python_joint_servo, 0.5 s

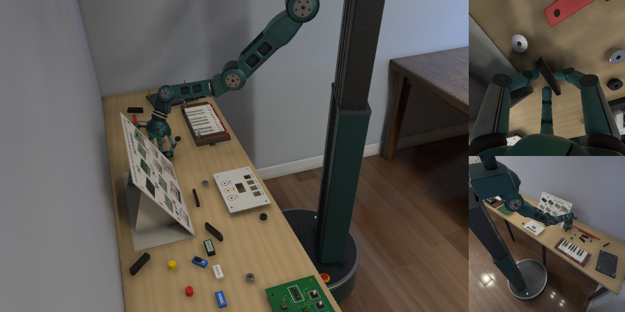R joints -1 36 44 36 -60 114, 605 67 29, 0 0 -100, -59 -81 0, 31, tips 0 -24 152, 20 12 152, -20 12 152. Torso joints 756. Base. Camera 185 1385 954, 8 -81 -58, -100 -8 -3
arm.servo_j([-0.020, 0.637, 0.773, 0.633, -1.040, 1.996])
arm.gripper.move(0.031)
arm.move_thumb(0.000, -0.024, 0.152)
arm.move_index(0.020, 0.012, 0.152)
arm.move_middle(-0.020, 0.012, 0.152)
torso.move(0.756)
base.move(0.000, 0.000, 0.000)

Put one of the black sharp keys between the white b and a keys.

arm.servo_j([-0.020, 0.636, 0.774, 0.633, -1.040, 1.997])
arm.gripper.move(0.012)
arm.move_thumb(0.000, -0.013, 0.152)
arm.move_index(0.013, 0.007, 0.153)
arm.move_middle(-0.012, 0.007, 0.152)
